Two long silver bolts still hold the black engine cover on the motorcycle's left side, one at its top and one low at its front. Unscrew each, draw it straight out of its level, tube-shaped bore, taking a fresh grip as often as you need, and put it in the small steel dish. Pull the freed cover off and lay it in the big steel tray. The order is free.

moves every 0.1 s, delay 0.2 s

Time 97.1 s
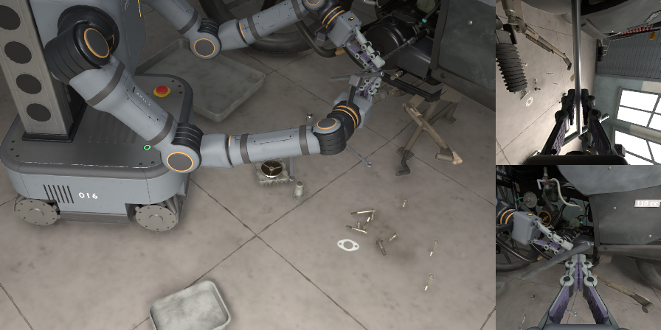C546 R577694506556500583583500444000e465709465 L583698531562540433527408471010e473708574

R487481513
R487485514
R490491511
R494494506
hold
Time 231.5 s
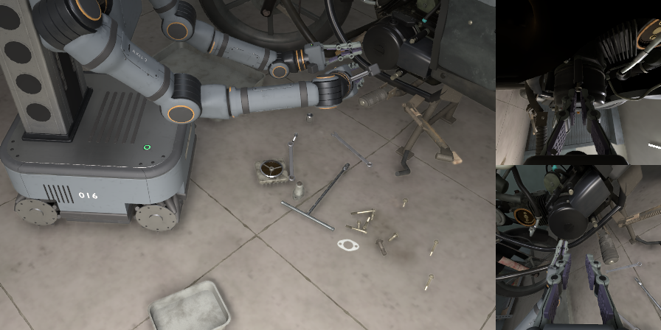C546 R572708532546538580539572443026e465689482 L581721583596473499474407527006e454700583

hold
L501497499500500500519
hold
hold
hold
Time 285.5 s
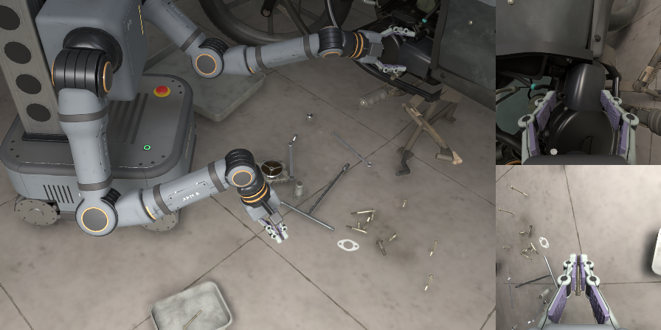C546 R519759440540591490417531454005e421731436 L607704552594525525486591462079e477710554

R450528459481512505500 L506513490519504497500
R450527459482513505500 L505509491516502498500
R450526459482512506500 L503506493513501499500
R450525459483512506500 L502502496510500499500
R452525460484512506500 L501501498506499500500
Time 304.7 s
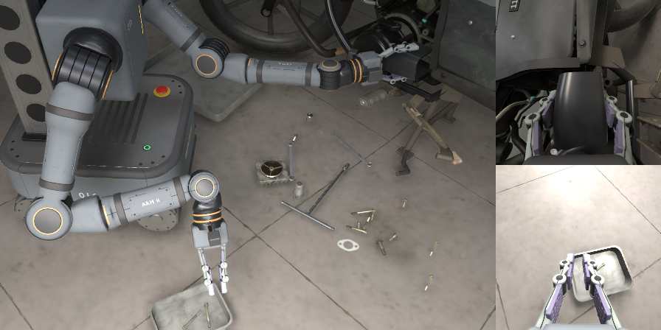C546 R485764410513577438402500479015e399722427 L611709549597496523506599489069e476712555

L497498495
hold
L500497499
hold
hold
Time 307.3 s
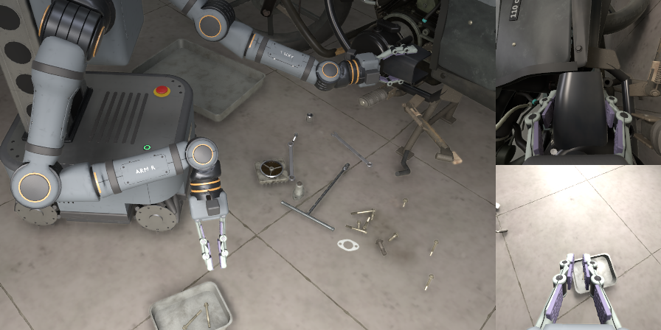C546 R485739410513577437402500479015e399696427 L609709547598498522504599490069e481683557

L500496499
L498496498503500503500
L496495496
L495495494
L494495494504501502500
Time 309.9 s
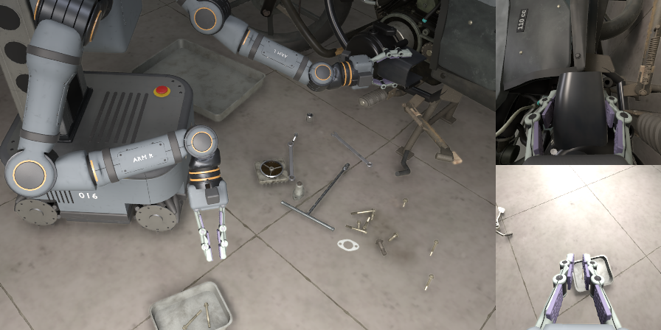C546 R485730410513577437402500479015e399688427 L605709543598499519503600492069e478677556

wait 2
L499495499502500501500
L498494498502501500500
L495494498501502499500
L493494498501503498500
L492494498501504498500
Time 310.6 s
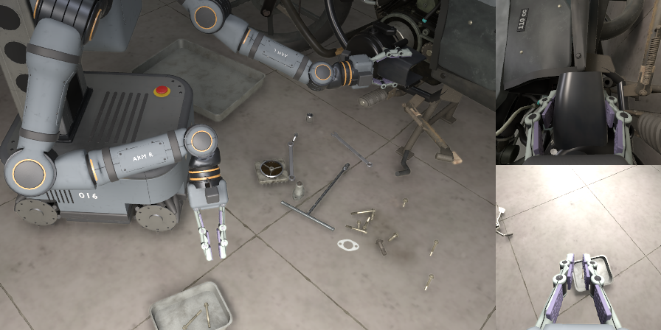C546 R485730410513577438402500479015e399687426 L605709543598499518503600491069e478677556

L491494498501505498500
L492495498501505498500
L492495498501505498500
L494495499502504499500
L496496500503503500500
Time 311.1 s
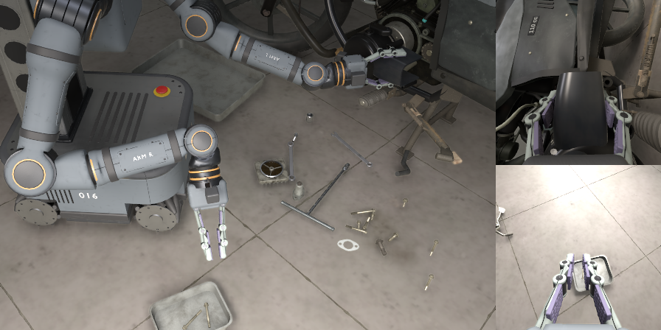C546 R485730410513577438402500479015e399687426 L601708542599494512507599487069e471684556

hold
hold
hold
L500497500
R499495500 Le502496501
R499490500e501494503 Le504489501
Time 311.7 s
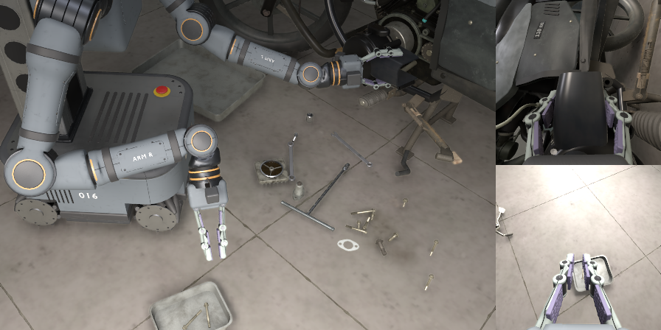C546 R485730410513577438402500479015e399687426 L599708541599492508509598485069e468686557

R499485500e501489503 L500494501504500502500e507482502
R500482500e501485504 L500494501505500503500e510475503
R500481500e501484503 Le512473503
R499483500e501487501 L501494501e514474502
hold
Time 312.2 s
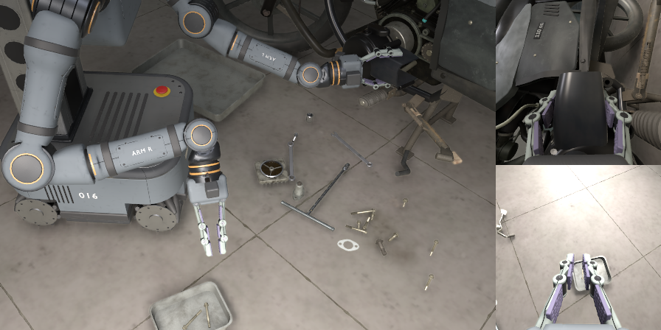C546 R485726410513577437402500479015e399684426 L599708541599492507509599486069e470681557

R499494500
R499497500
L500494501505500501500
hold
hold
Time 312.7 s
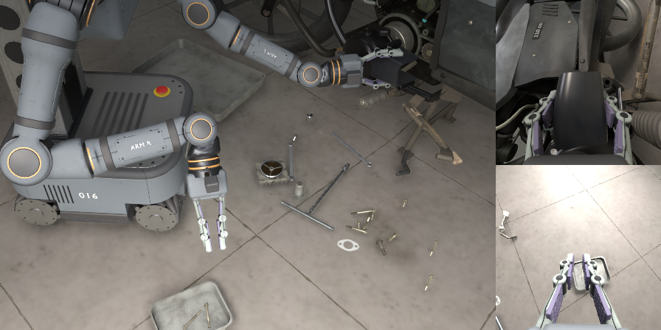C546 R485722410513577438402500479015e399680426 L599708541600493507508599486069e472675558

hold
L499496502504500501500
L498497502
L495497500504501501500
L493497498504501501500
L492497497504502501500
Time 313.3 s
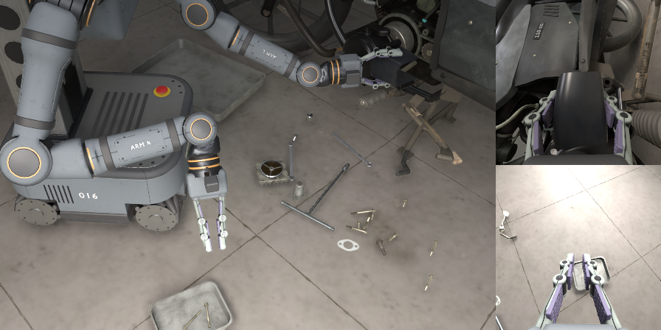C546 R485722410513577438402500479015e399680426 L599708541600493506508599485069e471676558

L492497496504502501500
L494497497
L496497497504501501500
L498496498
hold
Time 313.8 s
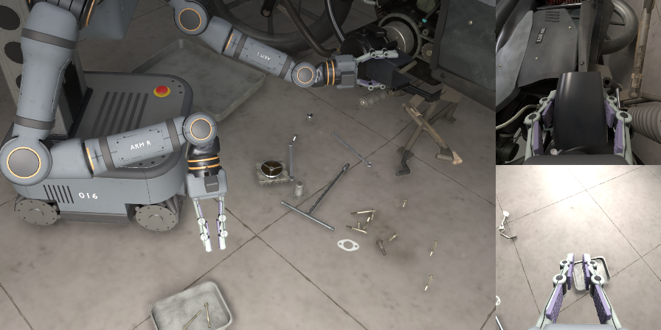C546 R485722410513577438402500479015e399680426 L596708540600493504508599486069e467680558

hold
hold
L498497502504500500500
L497497503504500499500
L495498505503499497500
L494497506502498496500
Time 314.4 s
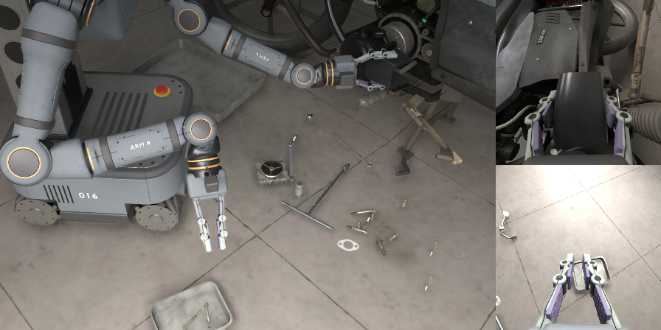C546 R485722410513577438402500479015e399680426 L595708540600492503508599486069e467680558

L492497509502497495500
L490496512501496494500
L487497515500496494500
L485499517499495493500
L484501517498495494500
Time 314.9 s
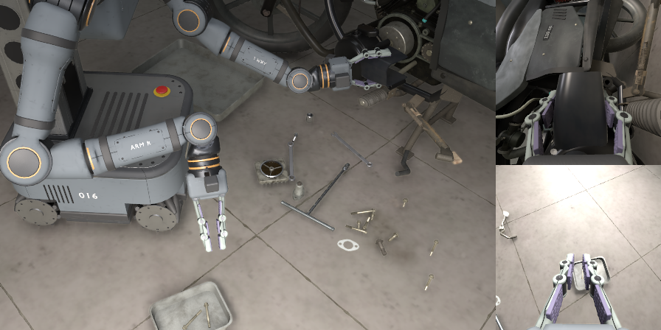C546 R485722410513577438402500479015e399680426 L592709543599484507517598485069e466681558

L482505516497495494500
L481508514496496495500
L479511512496496495500
L479513510497497497500
L479515508499498498500
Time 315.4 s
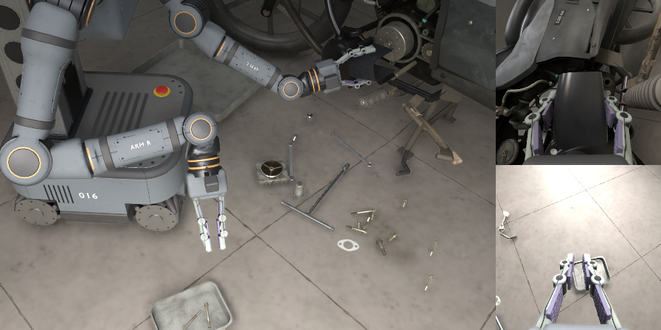C546 R485722410513577438402500479015e399680426 L585711549595475516528594479069e464683559

L481516506500499500500
L483517505
L487517503502500503500
L490517503503500504500
L493516501503500506500
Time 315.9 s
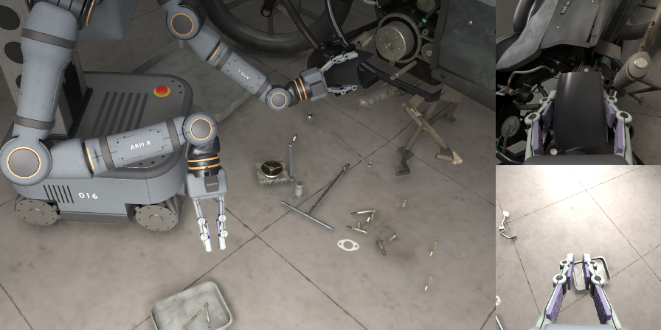C546 R485722410513577438402500479015e399680426 L576719553594471521533591474069e461684560

L496517501503501508500
L498518499504501510500
L500519499504502511500
L501520497505502512500
L501522496505502513500
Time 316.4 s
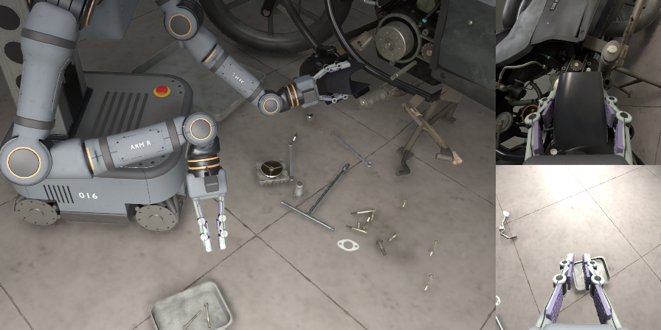C546 R485722410513577438402500479015e399680426 L572728554596478520527593473069e460685561

L500524496506502514500
L498524497506502513500
L496522498506502512500
L495520500506502511500
L495516501506502509500
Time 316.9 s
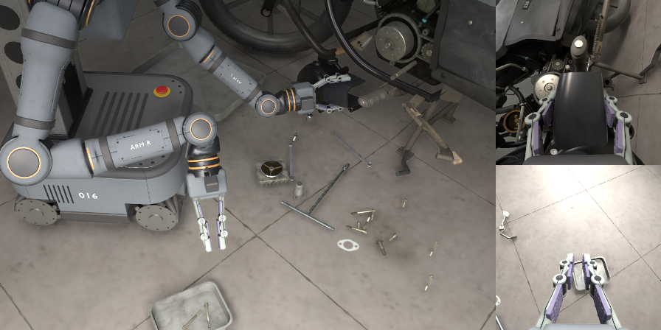C546 R485722410513577438402500479015e399680426 L572739552599495516509597476069e459686561

L496512502506501507500
L497507502
hold
L500498500
L501497499503500502500
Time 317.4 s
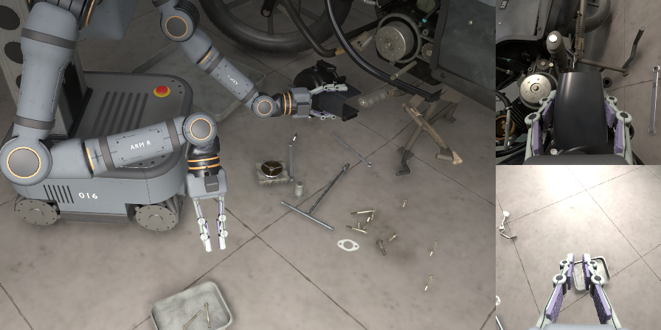C546 R485722410513577438402500479015e399680426 L569746553599503514500598480069e457687562

hold
hold
L499501502504500503500
L497505504505500504500
L494511507506499506500
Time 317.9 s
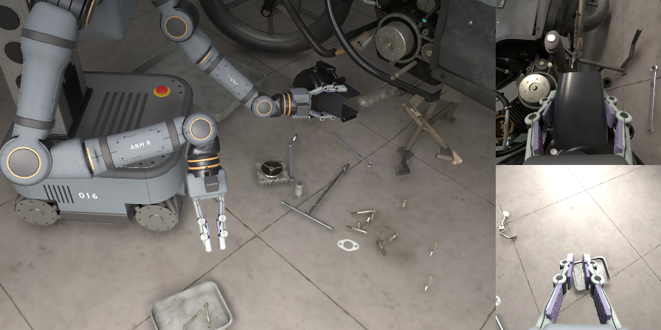C546 R485722410513577438402500479015e399680426 L569746552599504514499598479069e457687562

L492513509506498506500
L490514515507497507500
L489514520508495507500
L489512526508492507500
L488509530508489506500
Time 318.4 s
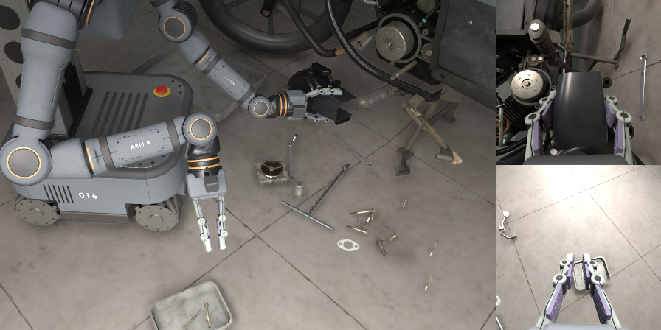C546 R485722410513577438402500479015e399680426 L566752556598509516493598484069e456688563

L486505534507486505500
L484503536507484504500
L482502537505482504500
L480501537505481503500
L480500537504480502500
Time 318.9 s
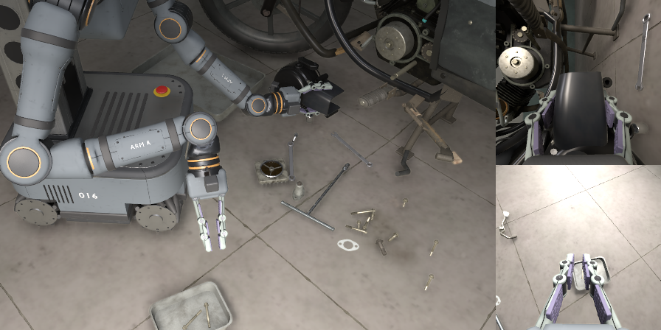C546 R485722410513577437402500479015e399680426 L560756570593513535490599489069e453690565

L479499537503480502500
L479498537502480502500
L478497538502480502500
L478496540502480501500
L478495541502481500500
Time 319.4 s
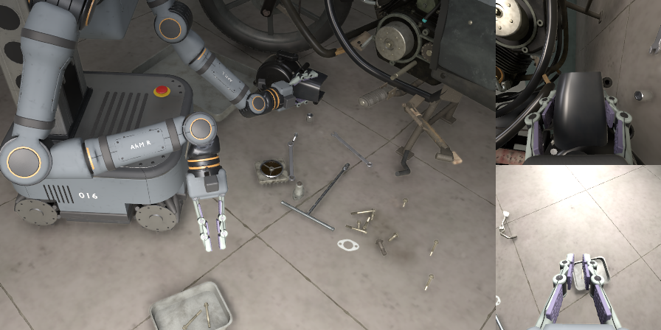C546 R485722410513577437402500479015e399680426 L551757586579513561494599487069e453690565

L478492543501482499500
L478489543501482498500
L477488544501482498500
L477487544502482498500
L475489544502483498500
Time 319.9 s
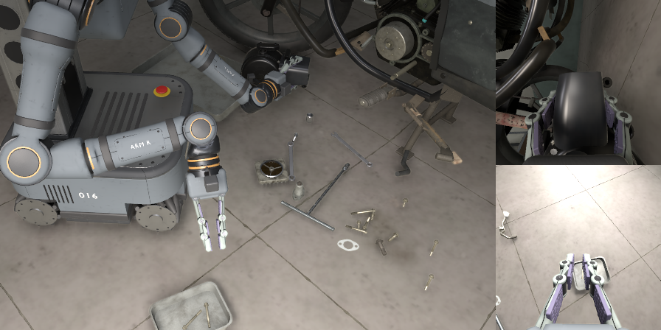C546 R485722410513577437402500479015e399680426 L541755604559510580503599486069e452691568

L475489543501483498500
L473491542501483498500
L472491541501482499500
L469492540501482499500
L467492538501482499500
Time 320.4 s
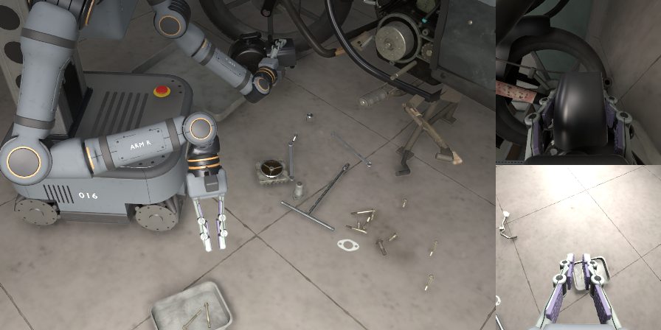C546 R485722410513577437402500479015e399680426 L531751622538505593515598488069e451692574

L464492535501483499500
L462493532501483499500
L460493529501482499500
L459492527501482499500
L457492524501481499500
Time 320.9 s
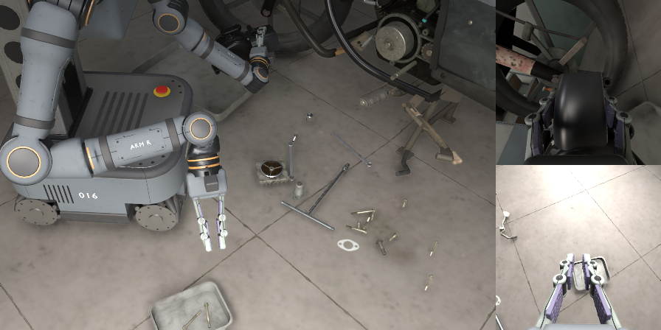C546 R485722410513577437402500479015e399680426 L516749637513502599524597495069e449692580

L456493520501482500500
L456493517502481500500
L456494514502481500500
L458494511501482500500
L462495508501483500500
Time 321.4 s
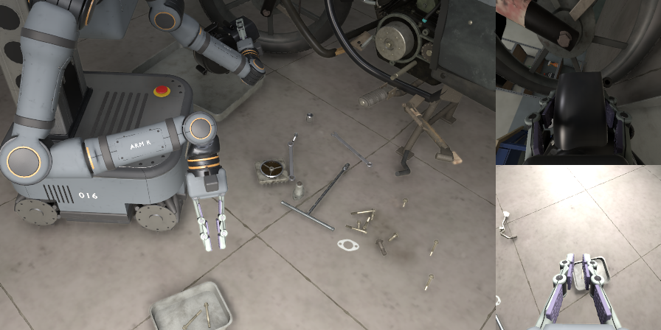C546 R485722410513577437402500479015e399680426 L496747647482499598530595506069e446693586

L467496506500485500500
L471497505500487501500
L476497503499489501500
L480498502499491502500
L485497501499493502500
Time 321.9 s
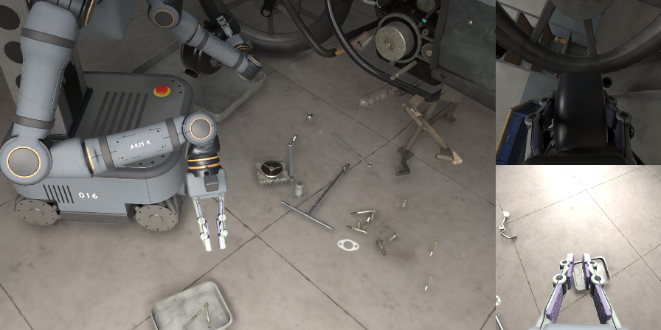C546 R485722410513577437402500479015e399680426 L482747649461497592531594516069e444693589

L488497501499494502500
L494497501
hold
hold
L500498500495500502500
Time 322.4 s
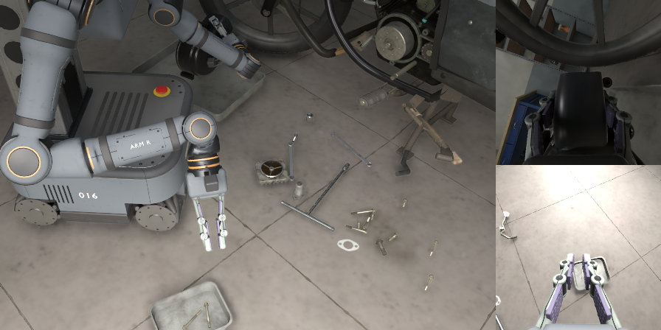C546 R485722410513577437402500479015e399680426 L477747650454496589530593520069e445693590

L500497500494500502500
L500497500494500502500
hold
hold
hold
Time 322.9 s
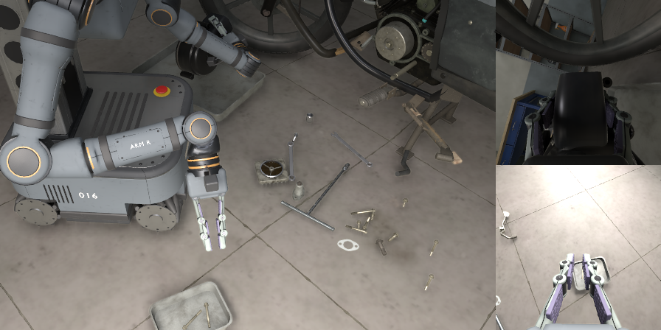C546 R485722410513577437402500479015e399680426 L477747650454499589530594516069e443693591

L500498500497500503500
L500498500496500503500
R500502500 L500500500
R500508500e500510502 L500506500496500502500e497509501
R500518500e500519503 L501515500e499517501
R499526500e499526503 L501524500e501524500
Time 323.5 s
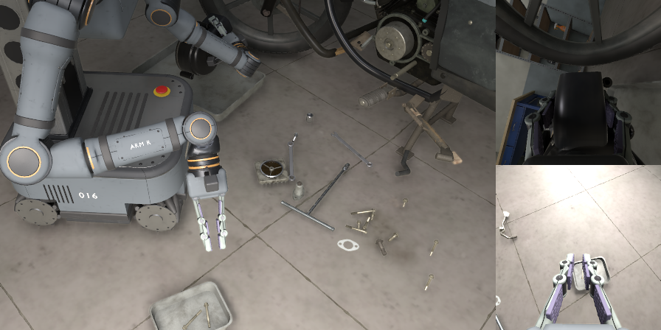C546 R485723410513577437402500479015e399681427 L477748650454500589530594515069e443694591

R499529500e499529504 L501527500e503525499
R499528500e499528504 L501526500e503525500
R499525499e500526502 L500523500e499525500
R500519499e501522496 L500516500e492526502
Re502514495 Le489521503
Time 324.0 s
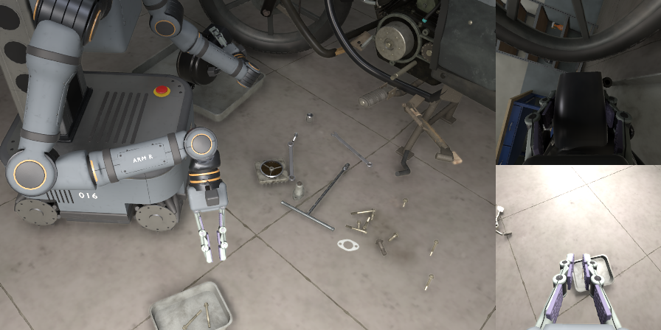C546 R485733411513577437402500479015e398690428 L477758650454500589530594515069e444701590

hold
hold
hold
L500498500
R499500500
L501498500
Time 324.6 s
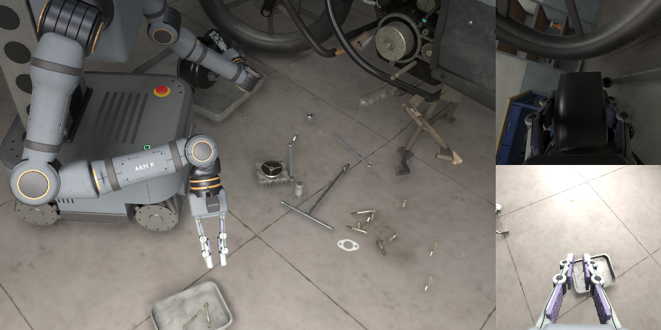C546 R485737410513577437402500479015e399695427 L477762650454500589530594515069e442708591

L502500501
L503501503497500501500
L504502503
L504502504
L503502503497499502500
L502502502
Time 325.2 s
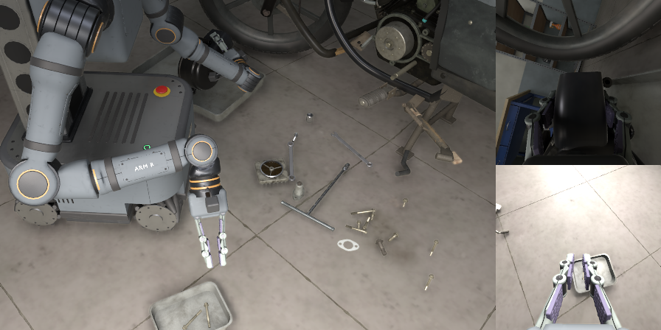C546 R485737410513577437402500479015e399695427 L478763651455501589531594515069e444708591

L501502500
L501502500
L501502500
L501501500
L500501500
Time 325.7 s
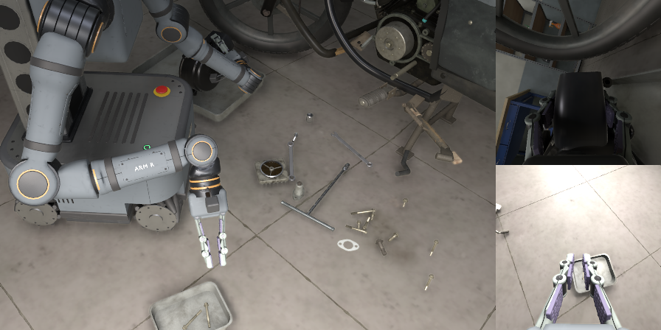C546 R485737410513577437402500479015e399695427 L478765651454501589531594515069e448706591

L500502500
L500496500
hold
hold
hold
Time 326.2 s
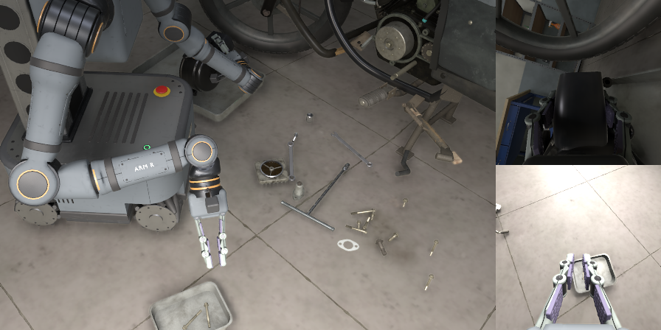C546 R485737410513577437402500479015e399695427 L478765651454501589530594514069e450706590

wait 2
L500498500497500501500
L500499501497500500500
L498499502496500498500
L497498504496500497500
L494498506494500494500
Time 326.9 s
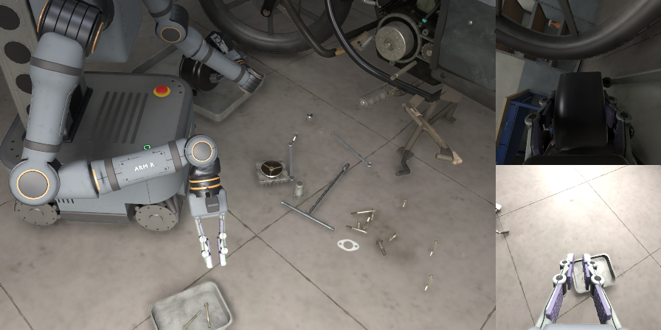C546 R485737410513577437402500479015e399695427 L478765651454502589532594515069e448707591

L491497507493500492500
L488497509492500490500
L486498510492499489500
L485499512491499489500
L484500513490499489500
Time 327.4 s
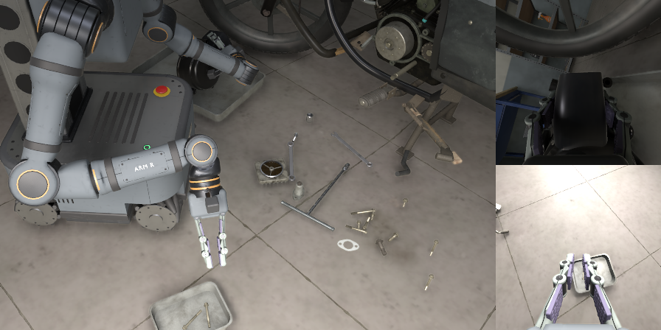C546 R485737410513577437402500479015e399695427 L475765654455516588542590506069e433709596

L483500513490500488500
L483501513491500488500
L484502512492500490500
L486502511492499491500
L488502510493500493500
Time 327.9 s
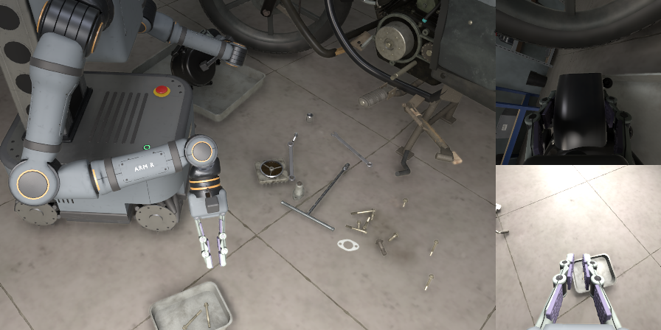C546 R485737410513577437402500479015e399695427 L468766659459538583560580492069e418705608

L489502509495500494500
L492501507496500496500
L494500505498500498500
L496499503499500500500
hold
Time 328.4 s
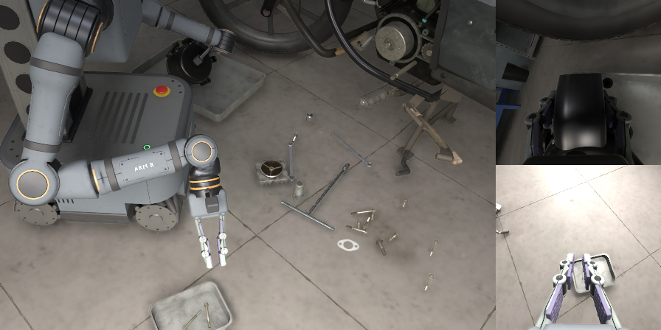C546 R485737410513577437402500479015e399695427 L464767663464551578569571485069e412701615

hold
hold
L498498502500500501500
L497500503499500500500
L495501505496500498500
